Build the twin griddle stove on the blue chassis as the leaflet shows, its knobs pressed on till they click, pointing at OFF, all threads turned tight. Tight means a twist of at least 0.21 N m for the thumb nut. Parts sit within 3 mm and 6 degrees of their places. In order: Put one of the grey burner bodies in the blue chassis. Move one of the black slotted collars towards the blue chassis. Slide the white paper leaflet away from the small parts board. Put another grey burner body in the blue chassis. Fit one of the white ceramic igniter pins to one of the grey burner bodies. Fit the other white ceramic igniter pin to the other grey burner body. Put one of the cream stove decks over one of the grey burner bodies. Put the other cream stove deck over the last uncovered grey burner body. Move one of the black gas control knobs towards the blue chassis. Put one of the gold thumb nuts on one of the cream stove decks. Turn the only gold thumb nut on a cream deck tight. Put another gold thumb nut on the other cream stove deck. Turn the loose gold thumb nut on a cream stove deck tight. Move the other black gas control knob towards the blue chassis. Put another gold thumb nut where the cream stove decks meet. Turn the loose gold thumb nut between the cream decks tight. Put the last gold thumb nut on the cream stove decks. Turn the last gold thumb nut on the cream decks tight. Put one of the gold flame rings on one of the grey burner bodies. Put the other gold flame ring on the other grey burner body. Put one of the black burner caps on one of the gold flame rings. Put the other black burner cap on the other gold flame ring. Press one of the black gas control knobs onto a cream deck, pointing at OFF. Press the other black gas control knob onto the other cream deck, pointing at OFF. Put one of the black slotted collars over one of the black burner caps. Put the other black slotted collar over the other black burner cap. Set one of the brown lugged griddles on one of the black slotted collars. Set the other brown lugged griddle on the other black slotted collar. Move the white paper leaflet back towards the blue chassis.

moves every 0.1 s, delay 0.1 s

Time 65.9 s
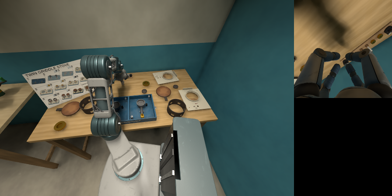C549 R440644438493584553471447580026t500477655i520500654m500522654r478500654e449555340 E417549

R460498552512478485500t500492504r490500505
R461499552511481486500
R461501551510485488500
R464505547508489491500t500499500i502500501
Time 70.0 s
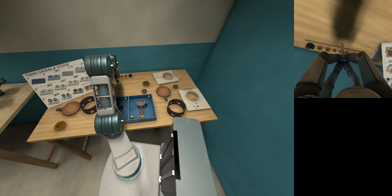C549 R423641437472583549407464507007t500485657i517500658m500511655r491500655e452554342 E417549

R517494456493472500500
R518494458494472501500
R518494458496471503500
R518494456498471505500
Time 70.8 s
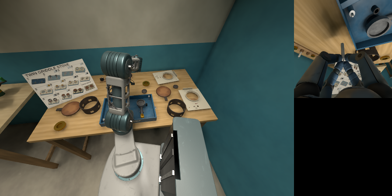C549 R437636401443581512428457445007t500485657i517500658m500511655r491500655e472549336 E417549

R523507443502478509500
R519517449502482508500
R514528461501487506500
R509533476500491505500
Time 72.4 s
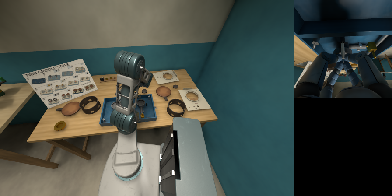C549 R445653374436576490454451426008t500485658i517500658m500511655r491500655e483551338 E417549

R499505500
R500505500
R500506500
R500506500
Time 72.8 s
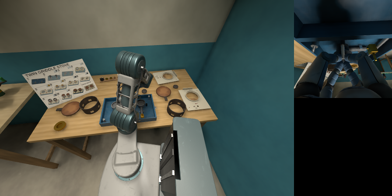C549 R446655374436576490454451426008t500485658i517500658m500511655r491500655e484551340 E417549

R500505500
R500505500
R500505500
R500505500
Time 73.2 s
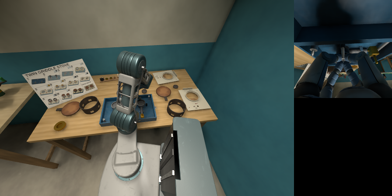C549 R446657374436576490454451426008t500485658i517500658m500511655r491500655e484552341 E417549

R500505500
R500506500
R500500500
Rt500510495i485500493
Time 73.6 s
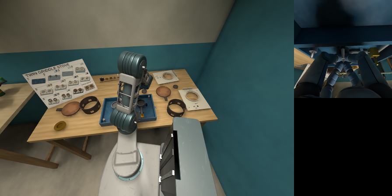C549 R446658374435576490454452425007t500485658i517500658m500511655r491500655e485553342 E417549

hold
hold
hold
hold
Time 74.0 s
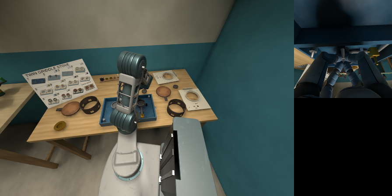C549 R446658374436576490454451426007t500485658i517500659m500511655r491500655e485553342 E417549

R500499500t500505498i492500496m500497498r504500498
Rt500501500i500500499m500499500r499500500
Rt500498500i502500500m500502500r498500500
Rt500496500i504500500m500504500r496500500
Rt500489499i509500499m500511500r489500500
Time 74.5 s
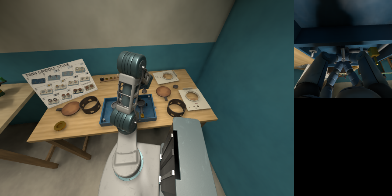C549 R446658374436576490454451426011t500483658i520500659m500513655r489500655e485552341 E417549

Rt500489498i509500498m500510501r488500501
Rt500493499i505500499m500509502r489500502
Rt500499500
Ri499500500m500503501r496500501
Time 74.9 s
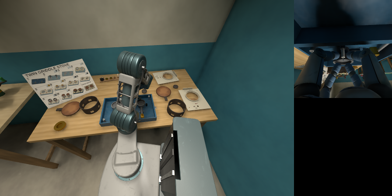C549 R446658374436576490454451426032t500472657i527500658m500523656r477500656e485552341 E417549

Rr498500501
Rt500498500i501500500m500504501r496500501
R500499500t500498500
R500496500
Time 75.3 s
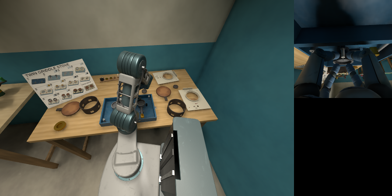C549 R446658374436576490454451426035t500472657i527500658m500526657r473500657e485552341 E417549

R500485500m500501500r499500500
R499475503500501499500
R495473517500503498500
R490478533499506497500
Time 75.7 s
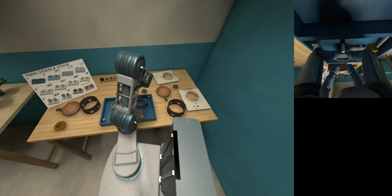C549 R445650375436577491453452426038t500472657i528500658m500528658r472500658e482550337 E417549

R486486549499511496500
R484492559500515495500
R483495562500520494500
R483497562501524494500
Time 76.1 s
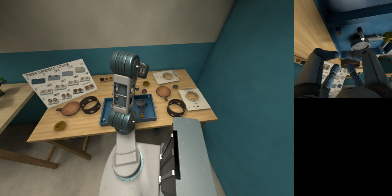C549 R440645396441581500438455436038t500472657i528500658m500528658r472500658e476553343 E417549

R484498558502527494500
R484498554503528495500
R485498551504529497500
R487498549504529499500
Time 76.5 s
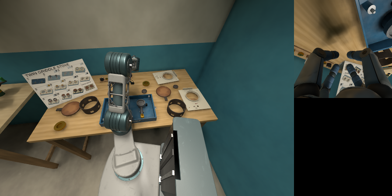C549 R433644421452585522415461463038t500472657i528500658m500528658r472500658e467555346 E417549

R487499549505529500500
R487499551506528501500
R485499554508528503500
R484499558508527504500
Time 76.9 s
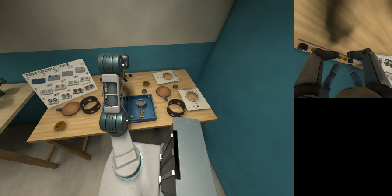C549 R428643442464582544408461497038t500472657i528500658m500528658r472500658e457559351 E417549

R483501561508524505500
R484503562508520505500
R486507557507515504500
R489511547505511503500
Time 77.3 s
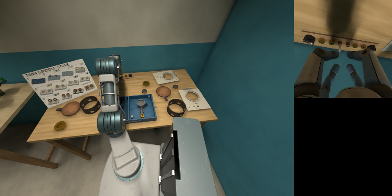C549 R421643467475575562414454521038t500472657i528500658m500528658r472500658e449573362 E417549

R493516531504507502500
R497518517503504501500
R499512507
hold
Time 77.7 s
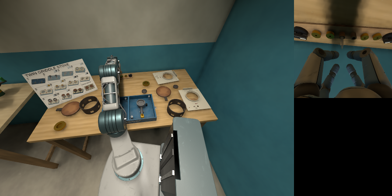C549 R418649479478572566417450527038t500472657i528500658m500528658r472500658e446582368 E417549

hold
hold
R501502500
R502509501
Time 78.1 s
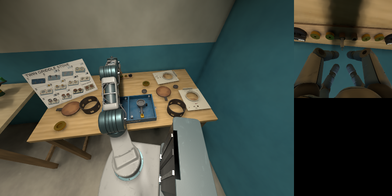C549 R418650479479571567417450527038t500472657i528500658m500528658r472500658e446583368 E417549

R503516501501501500500
R502517501
R500512500
R499505500
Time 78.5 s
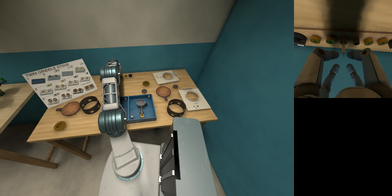C549 R419656480479571568418450527038t500472657i528500658m500528658r472500658e446586369 E417549

hold
hold
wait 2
R501503497499499500500t500512500i488500500m500488500r512500500
R501505495
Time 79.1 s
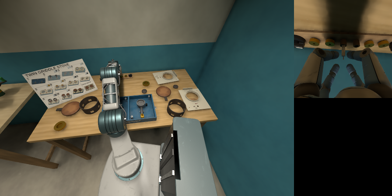C549 R418656480479571568418450527037t500472657i528500658m500528658r472500658e446586369 E417549

R501504496t500512500i487500500m500487500r513500500
Rt500503499i495500498m500496498r504500498
Rt500504497i492500495m500494496r506500496
Rt500507495i488500492m500491494r509500494
